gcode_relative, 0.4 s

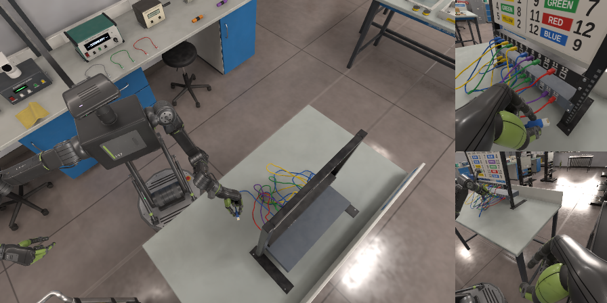R 333 -417 290, -34 54 -77, 85 53 0, 14, tips 15 26 124, 15 68 126, 7 43 74, -10 41 65, -22 39 60. L 553 322 192, 64 -11 -76, -17 -99 1, 2, tips 15 -35 124, 16 -58 125, 7 -45 63, -10 -43 56, -22 -42 51. Base. Camera 856 199 1322, -47 18 -87, 45 89 -6

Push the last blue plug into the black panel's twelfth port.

T1 G91 G1 X0.0 Y0.0 Z0.0 A0.0 B0.0 C0.0 S14.1
T2 G91 G1 X14.0 Y35.2 Z22.7 A0.0 B0.3 C15.7 S0.0
